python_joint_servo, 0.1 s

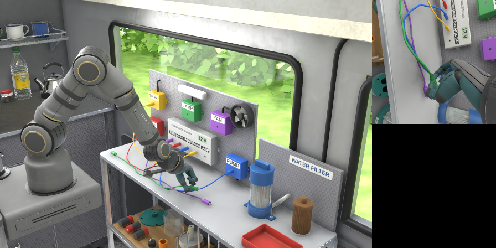R joints 48 31 13 125 -59 -22 -14, 448 -198 45, 21 -38 -90, 88 48 0, 2, tips 15 27 90, 16 49 91, 5 36 57. Torso joints 578. Base. Camera -295 -1134 747, 57 74 -37, 79 -61 -1
arm.servo_j([0.846, 0.540, 0.235, 2.181, -1.022, -0.376, -0.247])
arm.gripper.move(0.002)
arm.move_thumb(0.015, 0.027, 0.090)
arm.move_index(0.016, 0.049, 0.091)
arm.move_middle(0.005, 0.036, 0.057)
torso.move(0.578)
base.move(0.000, 0.000, 0.000)

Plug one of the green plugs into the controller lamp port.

arm.servo_j([0.877, 0.590, 0.248, 2.011, -1.784, -0.500, 0.257])
arm.gripper.move(0.000)
arm.move_thumb(0.016, 0.039, 0.084)
arm.move_index(0.017, 0.037, 0.085)
arm.move_middle(0.005, 0.036, 0.054)
